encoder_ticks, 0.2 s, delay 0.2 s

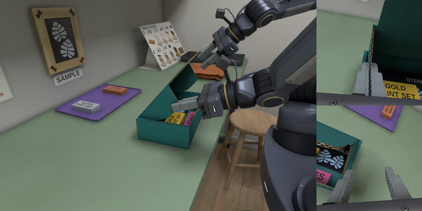R joints -45 -18 -17 127 -60 48 28, 398 -209 188, 72 -4 -69, 28 -90 34, 50. L joints -66 21 -23 139 -122 52 147, 433 53 127, 95 -3 -32, -1 -100 4, 1. Torso joints 364. Base. Camera 318 533 371, 30 -85 -44, -95 -31 -4
1532,1847,1858,3498,1368,2597,2361,50,1300,2284,1786,3626,659,2643,3718,1,364,0,0,2048

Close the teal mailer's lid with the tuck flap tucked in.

1477,1878,1830,3343,1498,2725,2016,50,1302,2277,1784,3621,675,2619,3697,0,364,0,0,2048
